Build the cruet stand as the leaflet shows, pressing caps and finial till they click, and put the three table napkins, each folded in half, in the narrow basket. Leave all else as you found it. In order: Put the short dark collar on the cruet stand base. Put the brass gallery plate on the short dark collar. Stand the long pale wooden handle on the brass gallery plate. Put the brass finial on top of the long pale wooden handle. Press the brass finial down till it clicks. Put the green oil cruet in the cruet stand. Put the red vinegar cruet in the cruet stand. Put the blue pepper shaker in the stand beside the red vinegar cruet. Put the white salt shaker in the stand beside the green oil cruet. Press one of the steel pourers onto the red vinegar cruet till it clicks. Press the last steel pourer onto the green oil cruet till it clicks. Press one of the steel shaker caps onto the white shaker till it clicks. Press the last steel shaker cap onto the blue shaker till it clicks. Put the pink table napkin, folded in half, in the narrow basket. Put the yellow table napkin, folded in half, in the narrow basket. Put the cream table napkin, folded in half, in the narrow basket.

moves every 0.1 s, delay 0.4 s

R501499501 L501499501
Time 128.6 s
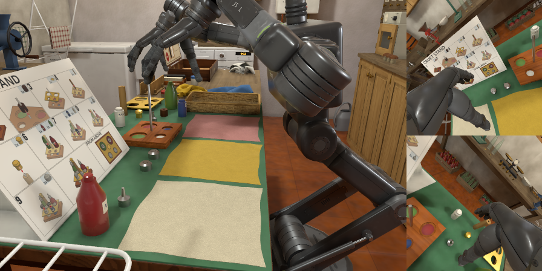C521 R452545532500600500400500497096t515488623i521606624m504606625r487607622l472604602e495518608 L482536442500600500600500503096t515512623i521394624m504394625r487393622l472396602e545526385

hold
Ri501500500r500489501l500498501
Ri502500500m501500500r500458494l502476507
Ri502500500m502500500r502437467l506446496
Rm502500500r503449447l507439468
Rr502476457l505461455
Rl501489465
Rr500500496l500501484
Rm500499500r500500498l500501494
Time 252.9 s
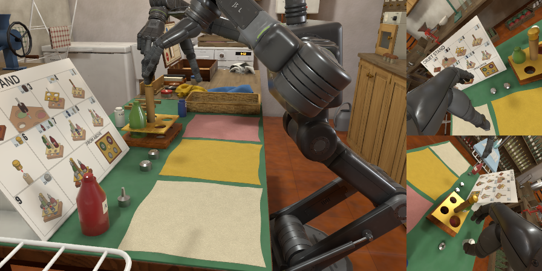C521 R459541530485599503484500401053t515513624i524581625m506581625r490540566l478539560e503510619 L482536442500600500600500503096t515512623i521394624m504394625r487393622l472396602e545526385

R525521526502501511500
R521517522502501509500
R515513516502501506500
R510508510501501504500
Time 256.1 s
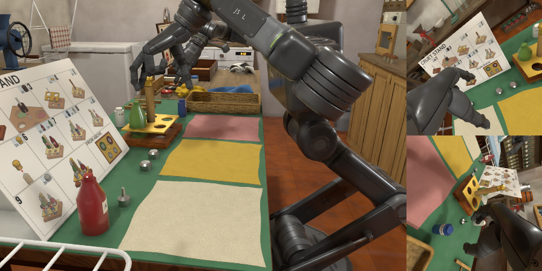C521 R478560553454588509480500402053t515513624i524581625m506581625r490540566l478539560e529521645 L476538431501600505600499495096t515510623i524398626m506395625r490460566l479461560e552527383

L481506463504508500500t500486502i500506502m500507501r500500498l501500498
L482506465504508500500t500499500i500503500m500501500r500499500l501500500
L482507465504507500500t500492501i500505501m500506500r500500499l501500500
L481507464503506500500t500507498i500497499m500501500r500500502l500500501
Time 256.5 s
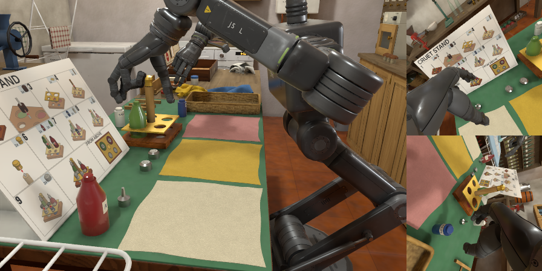C521 R478560553454588509480500402053t515513624i524581625m506581625r490540566l478539560e529521645 L468542415503599512599499484092t515505625i524398626m506398625r490460566l478461559e556529382

L482510466502505500500t500502499i500501499m500504500r500500501l500500501
L482512467501503500500
L483514469501502500500t500499499m500503499
L485515473t500499500m500501500
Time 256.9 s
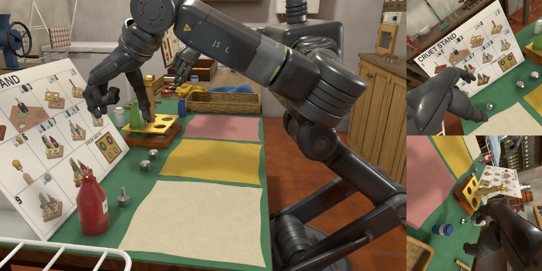C521 R478560553454588509480500402053t515513624i524581625m506581625r490540566l478539560e529521645 L460545399505598518596500473080t515498626i523403627m506402625r490460565l479461559e551530384

L488512479t500487501i500506501m500507500r500500498l500500498
L492507486t500499500i500501500m500501500r499500500l501500500
L496503493t500489501i500505501m500506500r500500499l500500499
L500501498t500506499i500499499m501497500r500500501l500500501
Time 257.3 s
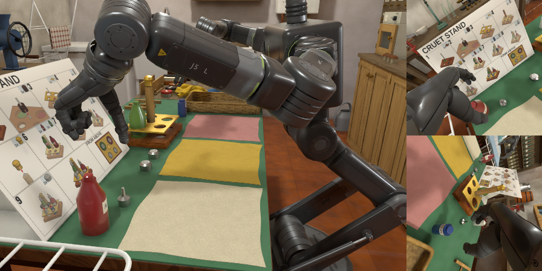C521 R478560553454588509480500402053t515513624i524581625m506581625r490540566l478539560e529521645 L452551384507598521595500468080t515500625i523404625m506406625r490460566l479461560e540532387

L501499500
hold
Lm500499500
hold
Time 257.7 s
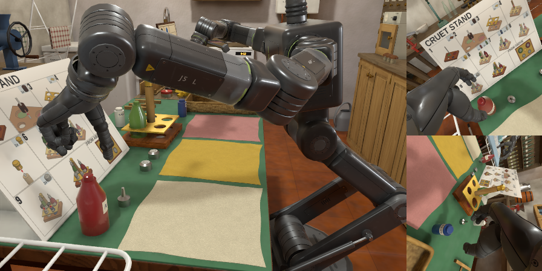C521 R478560553454588509480500402053t515513624i524581625m506581625r490540566l478539560e529521646 L449555379507598521595500468069t515493626i523408626m506410625r490460565l479461559e534531390

hold
L502497502
hold
hold
hold
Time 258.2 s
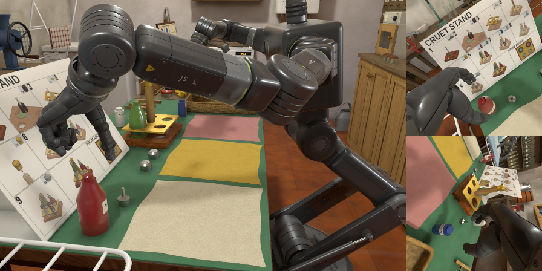C521 R478560553454588509480500402053t515513624i524581625m506581625r490540566l478539560e529521646 L449555379507598520595500468078t515499625i523407625m507407625r490460566l479461559e534531390

L500501501
L500504501i500501500e502499499
L499509500t500495501i500504501m500503500
L498513499499499500500t500498500i500502500m500502500
L498517500t500496500i500503500m500502500
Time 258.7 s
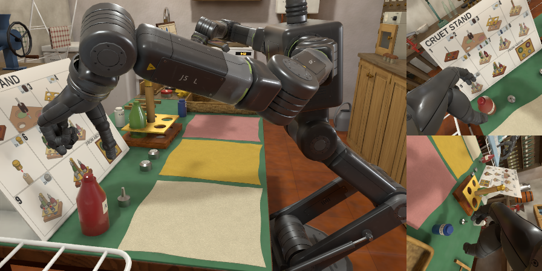C521 R478560553454588509480500402053t515513624i524581625m506581625r490540566l478539560e529521645 L449554379506598520595500468078t515499625i523407625m507407625r490460566l479461559e534531390

L499519500t500489500i500506500m500505500r500500497l500500498
L500520500t500501500i500501500m500501500r500500501l501500500
L500519500t500502500r500500501
L501518501i500497500l500500501
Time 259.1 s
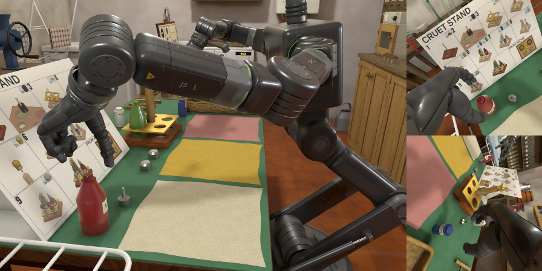C521 R478560553454588509480500402053t515513624i524581625m506581625r490540566l478539560e529521645 L448559378507598520595500469073t515497625i523409626m507409625r490460566l479461559e534532390

L501515501t500502499
L501511501
L501506501
L501502501
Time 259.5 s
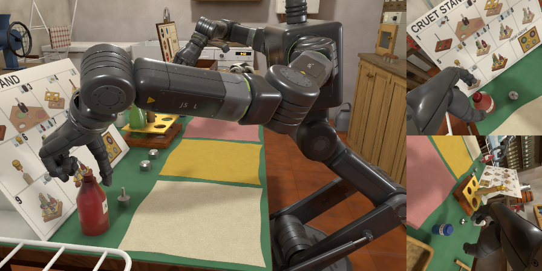C521 R478560553454588509480500402053t515513624i524581625m506581625r490540566l478539560e529521645 L448568378507598519595500469068t515494625i523412625m506411625r490460566l479461559e535536390

hold
hold
L501500501m500501500
L501502501
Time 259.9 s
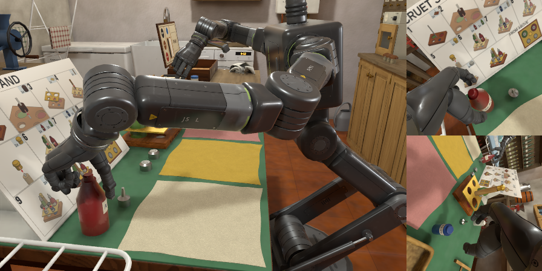C521 R478560553454588509480500402053t515513624i524581625m506581625r490540566l478539560e529521646 L448574378507598519595500469071t515496624i523410625m507410625r490460566l478461559e536538390

L501502501t500499500i500501500
L500503500
L501503500
L501503501
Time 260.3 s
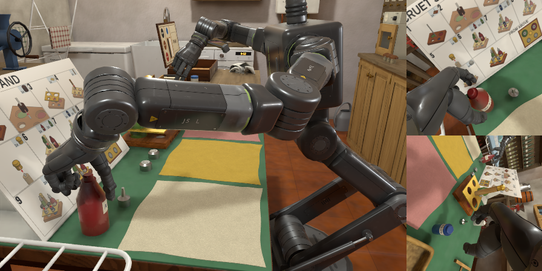C521 R478560553454588509480500402053t515513624i524581625m506581625r490540566l478539560e529521646 L448575378507598519595500469071t515496624i523410625m507410625r490460566l478461559e536538390

L501503501
L501503501500501500500
L501503501t500499500i500501500m500501500
L500503501
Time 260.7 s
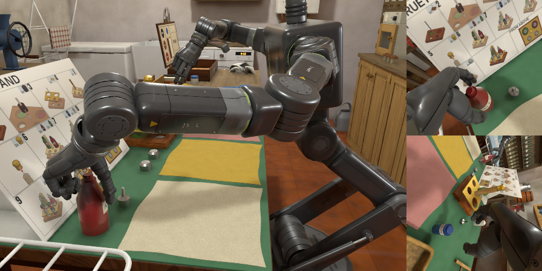C521 R478560553454588509480500402053t515513624i524581625m506581625r490540566l478539560e529521646 L448577378507598519595500469070t515496624i523411625m506411625r490460566l478461559e536539390

L500502501
hold
hold
hold
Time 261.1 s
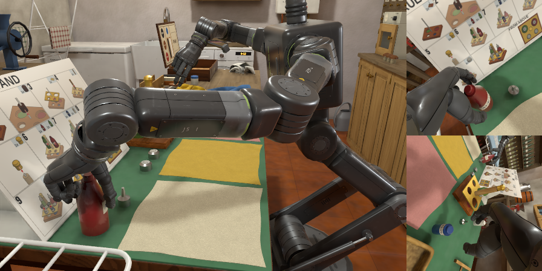C521 R478560553454588509480500402053t515513624i524581625m506581625r490540566l478539560e529521645 L448579378507598519595500468069t515495624i523411625m506411625r490460566l478461559e536540390

Lt500494500i500505500m500505500
hold
Lt500494500i500505500m500505500
Lt499495500i500505500m500505500
Lt499495500i500505500m500505500
Lt499500500i500505500m500505500
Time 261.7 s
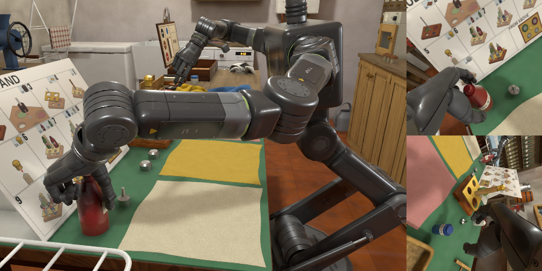C521 R478560553454588509480500402053t515513624i524581625m506581625r490540566l478539560e529521645 L447579378507598519595500468066t515494624i523413625m506413625r490460566l478461559e536540390

Lt500501500i500505500m500505500
Li500505500m500505500
Li500505500m500505500
Li500505500m500505500
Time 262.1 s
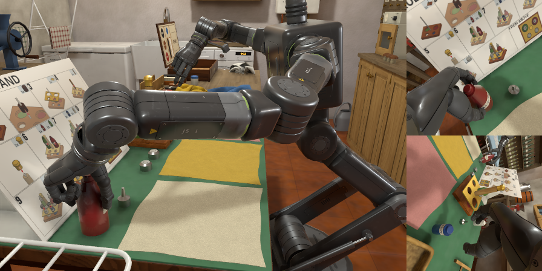C521 R478560553454588509480500402053t515513624i524581625m506581625r490540566l478539560e529521645 L448579378507598519595500468053t515488624i523420625m506419625r490460566l478461559e536540390

Lt500498500i500501500m500501500
Lt501488499i500504499m500504498r500500499l501500499
L502499501t501477497i499508498m500508497r500500497l501500497
Lt502472495i499513497m499512496
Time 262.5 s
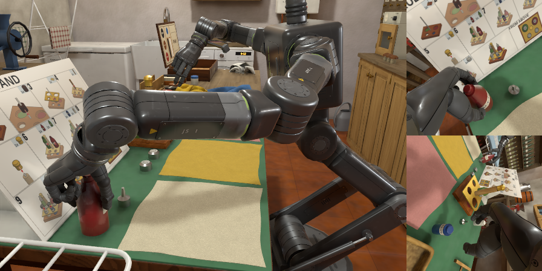C521 R478560553454588509480500402053t515513624i524581625m506581625r490540566l478539560e529521645 L447579378507598519595500468049t515489624i523425626m506425626r490460566l478461559e536540390

Lr500500497l501500497
Lt502473495i499515497m500514496r500500497l501500497
Lm500514496
L501498501r500500497l500500498
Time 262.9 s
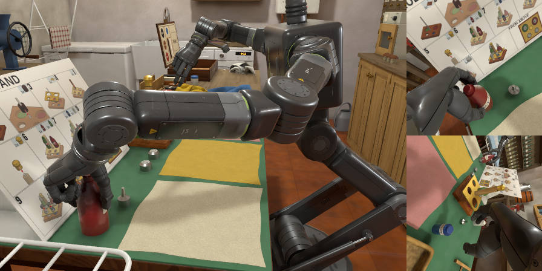C521 R478560553454588509480500402053t515513624i524581625m506581625r490540566l478539560e529521646 L447579378507598519595500468046t515487624i524426625m506426625r490460565l479461558e536540390

Lr500500497l500500498
L501495501
L502490502
L503481503r500499498l500499499
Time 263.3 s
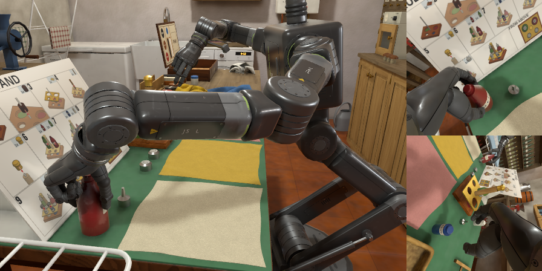C521 R478560553454588509480500402053t515513624i524581625m506581625r490540566l478539560e529521645 L448579378507598519595500468045t515486624i524427625m506427625r490460561l479461555e536540390

L504471504
L505462505
L506458506i498514497r499499499l500499499
L507460511500502500500e503486498
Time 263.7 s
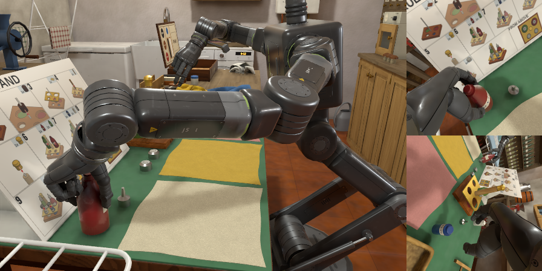C521 R478560553454588509480500402053t515513624i524581625m506581625r490540566l478539560e529521646 L448578378507598519595499468044t515487624i524427625m506427625r491460558l479461553e536540390

L508466518500504500500e504490498
L510472527500507500500r500498499l500499499e506493497
Re500495499 L512477534501510500500
L513481537501511500500
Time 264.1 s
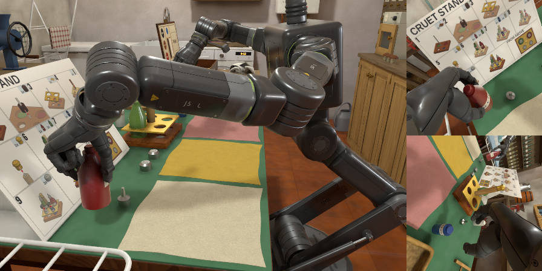C521 R478560553454588509480500402053t515513624i524581625m506581625r490540566l478539560e529521646 L449564380507598519595500468044t515487624i524427625m506427625r490459557l479460552e537535389

L513481538500512500500
L513482539500512500500
L513481539501511500500
L513481538501511500500
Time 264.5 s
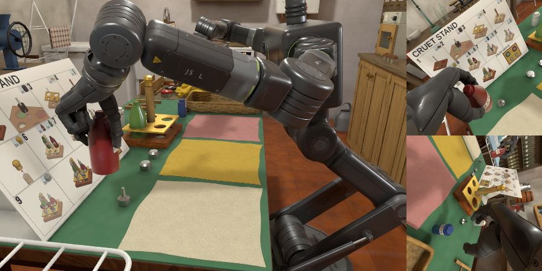C521 R478560553454588509480500402053t515513624i524581625m506581625r490540566l478539560e529521646 L453552390509598519591500459044t515487624i524427625m506427625r490457556l478458551e540532387

L513481538500511500500
L513481538500511500500
L513481538500511500500
L513482539501512500500e490495505
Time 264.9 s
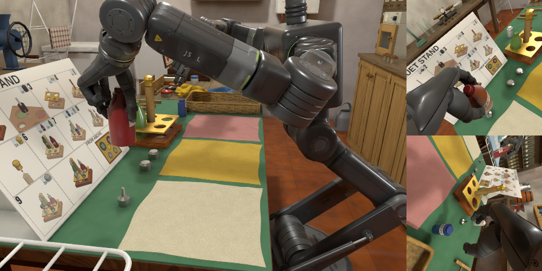C521 R478560553454588509480500402053t515513624i524581625m506581625r490540566l478539560e529520646 L458545407512598517583500444044t515487624i524427625m506427625r490457556l478458550e541531387

L511484540501512500500e486495507
L509487540500512500500e483496509
L506489541500513500500e481497511
L505489542500513500500
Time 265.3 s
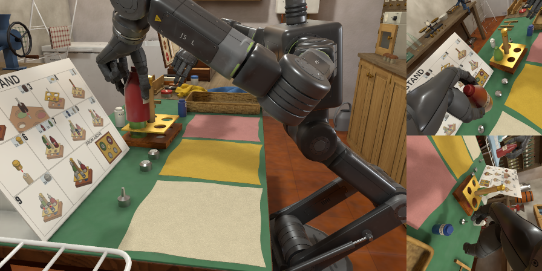C521 R478560553454588509480500402053t515513624i524581625m506581625r490540566l478539560e529520645 L464538423514598515572500431044t515487624i524427625m506427625r490457556l478458550e537531388

L506489542500513500500
R501499500 L507489542501513500500
L506490542501513500500
L506490543500513500500t503472494m500512496
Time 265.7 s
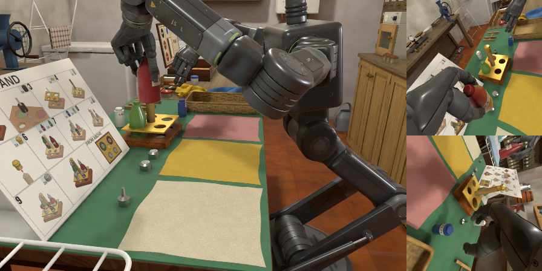C521 R478560553454588509480500402053t515513624i524581625m506581625r490540566l478539560e529520645 L467533440516598512558500418044t515487624i524427625m506427625r490457556l478458550e531529392

L506490542500513500500
L506490542500513500500
L506490542500513500500e477491526
L504490541500513500500e478490528
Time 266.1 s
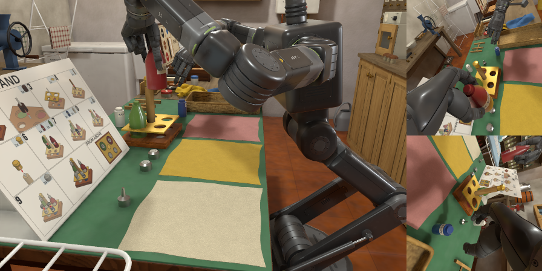C521 R478560553454588509480500402053t515513624i524581625m506581625r490540566l478539560e529520645 L469529459518598509540501409044t515487624i524427625m506428625r490457556l478458550e520528399

L500492540500513500500e478491532
L494494541501513500500
L488497540501513500500
L485498538500513500500
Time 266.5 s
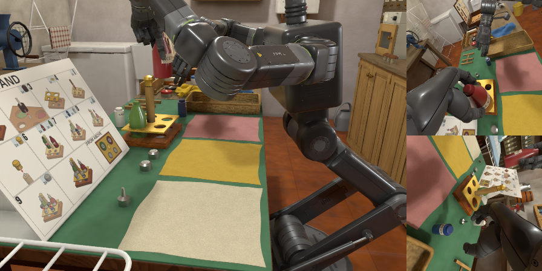C521 R478560553454588509480500402053t515513624i524581625m506581625r490540566l478539560e529520645 L471525477520598504521500402044t515486624i524427625m506427625r490457556l478458550e509525410

L483498538500513501500
L482501535500513501500
L481507528500514501500e490489545
L481515519500513500500e495490536
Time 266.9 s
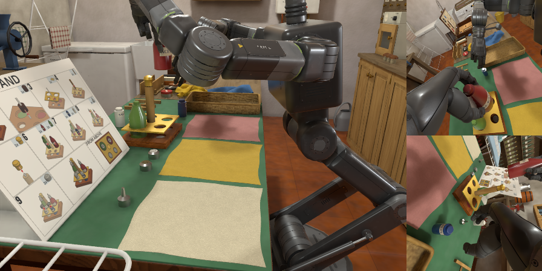C521 R478560553454588509480500402053t515513624i524581625m506581625r490540566l478539560e529520645 L468523494521598501502500400044t515486624i524427626m506427625r490457556l478458550e499521426

L482524509500512500500e498491525
L486531500500508501500e498502511
L493536496501504501500e498516497
L499540496e498523489
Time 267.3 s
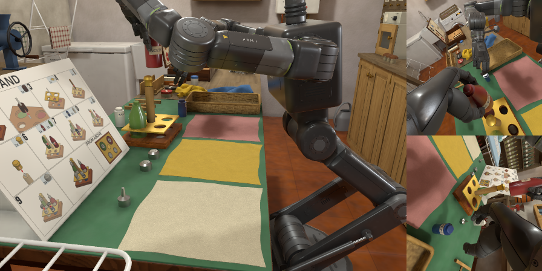C521 R478560553454588509480500402053t515513624i524581625m506581625r490540566l478539560e529520645 L459525509520598496481500402044t515486624i524427626m506427625r490457556l478458550e493517446

L501541497
L501538498
L501534499
L502528499
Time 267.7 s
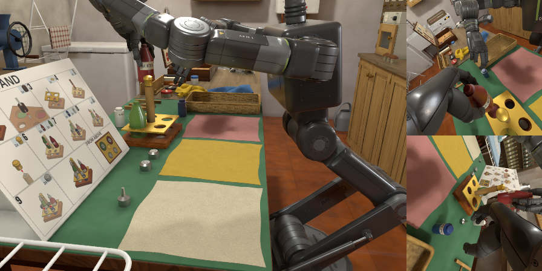C521 R478560553454588509480500402053t515513624i524581625m506581625r490540566l478539560e529520645 L453538511520598494469500405044t515486624i524427626m506427625r490457556l478458550e491518451

L502518499
L501509499
hold
L501499499
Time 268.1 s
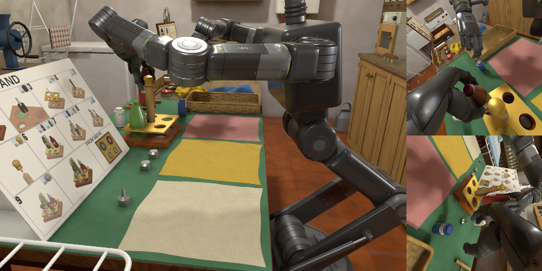C521 R478560553454588509480500402053t515513624i524581625m506581625r490540566l478539560e529520645 L453556511520598494468500405044t515486624i524427626m506427625r490457556l478458550e491529447

Li497515496m500512497
hold
hold
hold
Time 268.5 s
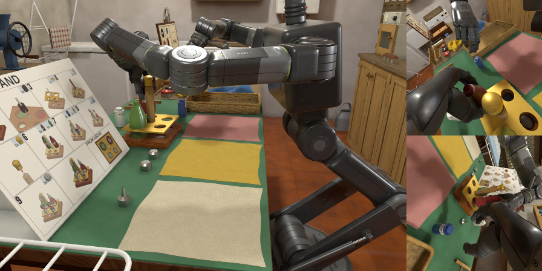C521 R478560553454588509480500402053t515513624i524581625m506581625r490540566l478539560e529520645 L453562511520598494469500405044t515486624i524427626m506427625r490457556l478458550e492532446

L501498497
hold
hold
hold
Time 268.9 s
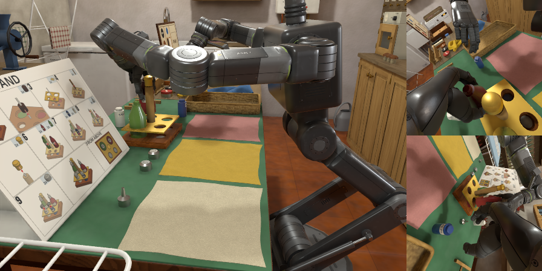C521 R478560553454588509480500402053t515513624i524581625m506581625r490540566l478539560e529520645 L453562511520598494469501405044t515486624i523427625m506427625r490457556l478458550e492532446

L501499499
L502501499499500501500
L502503499499500502500
L501503499
L501503499500500501500
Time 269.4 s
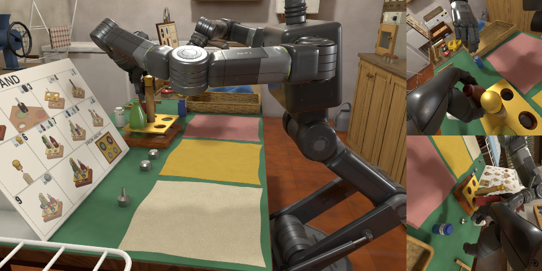C521 R478560553454588509480500402053t515513624i524581625m506581625r490540566l478539560e529520645 L453562510520598494469501405044t515486624i523427625m506427625r490457556l478458550e492532446

L501503499
L501503499
L501503499t501472494
L502503499
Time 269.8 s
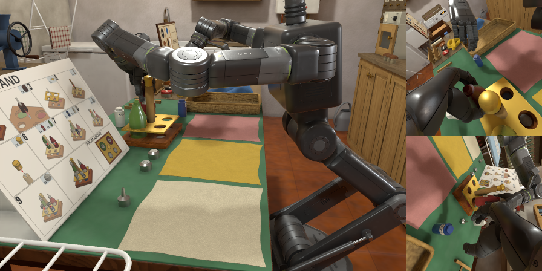C521 R478560553454588509480500402053t515513624i524581625m506581625r490540566l478539560e529520645 L453563510518598493469499405044t515486624i523427625m506427625r490457556l478458550e492533445

L502503499
L501503499
L501503499
L501503499e500498500
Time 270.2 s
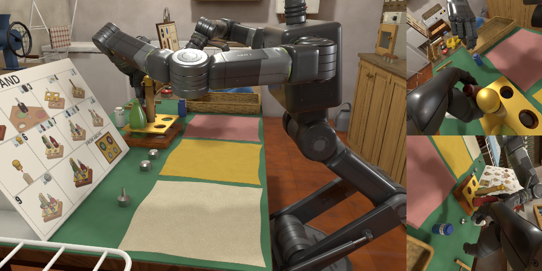C521 R478560553454588509480500402053t515513624i524581625m506581625r490540566l478539560e529520645 L453566510517598493469499405044t515486624i523427625m506427625r490457556l478458550e492534445

L501503499
L501502499
L501503499
L501503499
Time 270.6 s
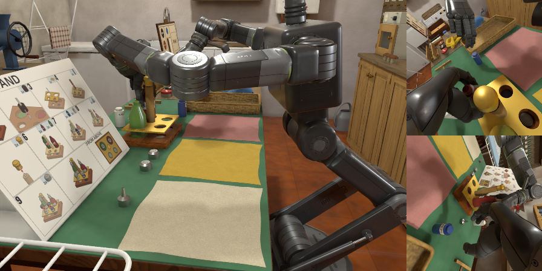C521 R478560553454588509480500402053t515513624i524581625m506581625r490540566l478539560e529520645 L453568510518598493469499405044t514486624i523427625m506427626r490457556l478458550e492536444

L501503499
L501503499
L501503499
L501503499
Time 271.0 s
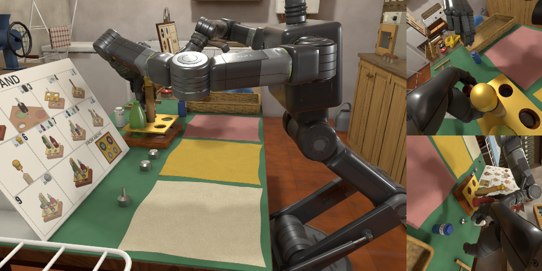C521 R478560553454588509480500402053t515513624i524581625m506581625r490540566l478539560e529520645 L453570510518598493469499405044t514486624i523427625m506427626r490457556l478458550e492536444

L501503499
L501503499
L501503499
L501502499
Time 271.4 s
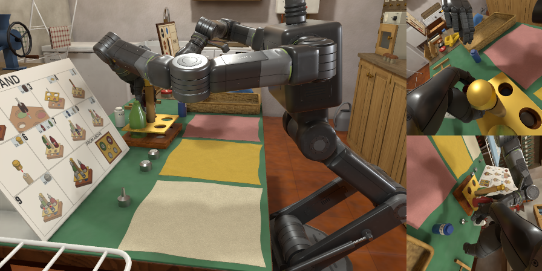C521 R478560553454588509480500402053t515513624i524581625m506581625r490540566l478539560e529520645 L453572510517598493469499405044t514486624i523427625m506427626r490457556l478458550e492537444

L501503499
L501504498
L501498498
hold
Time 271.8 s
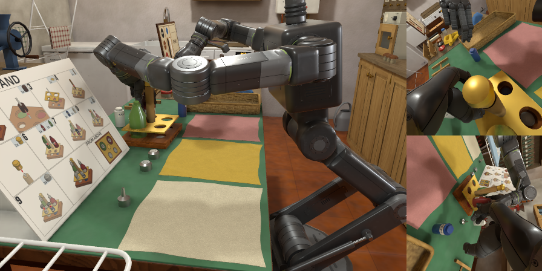C521 R478560553454588509480500402053t515513624i524581625m506581625r490540566l478539560e529520645 L453574510518598493469499405044t514486624i523427625m506427626r490457556l478458550e493538444

hold
hold
hold
hold
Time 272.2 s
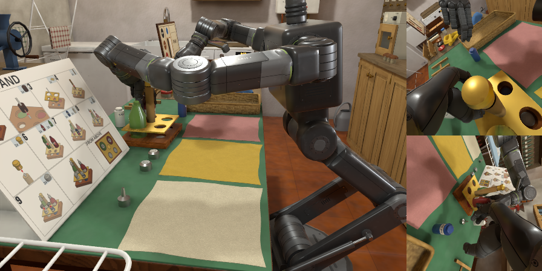C521 R478560553454588509480500402053t515513624i524581625m506581625r490540566l478539560e529520645 L453574510517598493468499405044t514486624i523426625m506427626r490457556l478458550e493538444

hold
L501498500
L501498501
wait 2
L501499499
L501500499
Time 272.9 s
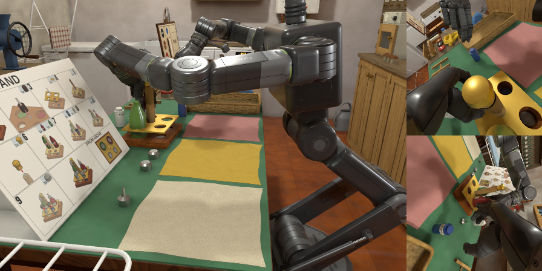C521 R478560553454588509480500402053t515513624i524581625m506581625r490540566l478539560e529520645 L453574510517598493469499405044t514486624i523427625m506427626r490457556l478458550e493538444

L501500499
L501500499
L501501499
L501501499
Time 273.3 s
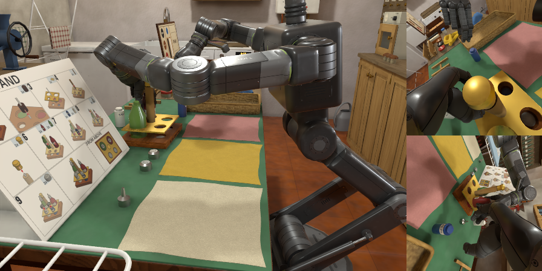C521 R478560553454588509480500402053t515513624i524581625m506581625r490540566l478539560e529520645 L453574510517598493469499405044t514486624i523426625m506427626r490457556l478458550e493538444

L501502499
hold
L501500499
L501501499
L500502499
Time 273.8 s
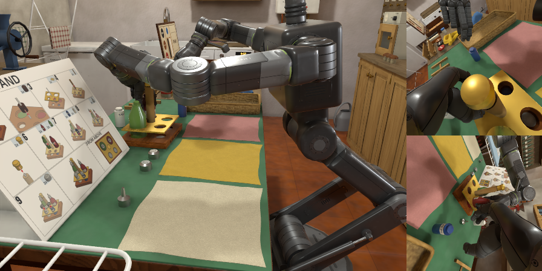C521 R478560553454588509480500402053t515513624i524581625m506581625r490540566l478539560e529520645 L453575510518598493469499405044t514486624i523427625m506427626r490457556l478458550e493539444

L501498499
L501498499
hold
hold
hold
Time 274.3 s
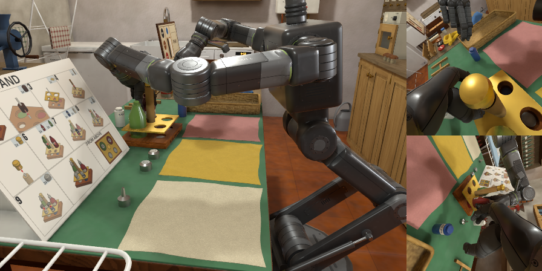C521 R478560553454588509480500402053t515513624i524581625m506581625r490540566l478539560e529520645 L453575510517598493469499405044t514486624i523427625m506427626r490457556l478458550e493539444

hold
L501499499t502477496i499513498m501511497
Lt501490499i499505499m500505499
Lt500501500i500499500m499500500
Lm499499500
Lt500501500i500498500m500498500
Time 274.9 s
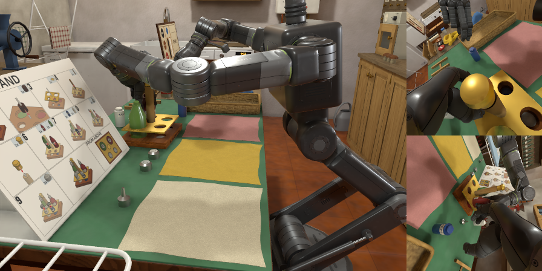C521 R478560553454588509480500402053t515513624i524581625m506581625r490540566l478539560e529520645 L453575510517598493469499405044t514486624i523427625m506427626r490457556l478458550e493539444

Lt500501500i500498500m501498500
Lt500504500i500495500m500495500
Lt500508500i500490500m500489500r500501502l500501501
Lt500505500r500502506l501502505
